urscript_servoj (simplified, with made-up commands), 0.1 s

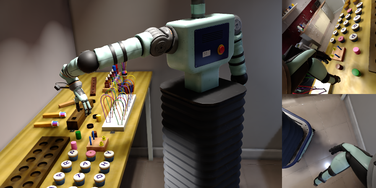R joints -11 13 0 44 34 -50 17, 56 -335 555, -67 24 -70, 64 -27 -72, 81, tips 13 -10 103, 18 89 104, 3 90 105. L joints 20 83 -40 89 139 -124 -117, 271 512 961, 6 1 -100, 98 21 6, 52, tips 13 -7 105, 20 -72 106, 5 -71 105. Torso joints 372. Base. Camera -1025 1063 1588, 76 -53 -37, -59 -80 -6
right: servoj([-0.1838, 0.2221, -0.0074, 0.7613, 0.6017, -0.8717, 0.2881])
right: rq_move(0)
right: set_thumb([0.013, -0.010, 0.103])
right: set_index([0.018, 0.089, 0.104])
right: set_middle([0.003, 0.090, 0.105])
left: servoj([0.3556, 1.4536, -0.7034, 1.5576, 2.4313, -2.1572, -2.0400])
left: rq_move(89)
left: set_thumb([0.013, -0.007, 0.105])
left: set_index([0.020, -0.072, 0.106])
left: set_middle([0.005, -0.071, 0.105])
set_torso([0.372])
set_base([0.000, 0.000, 0.0000])

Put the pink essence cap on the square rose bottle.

left: servoj([0.1873, 1.5096, -0.6226, 1.4484, 2.4362, -1.9603, -2.1052])
left: rq_move(90)
left: set_middle([0.005, -0.071, 0.106])
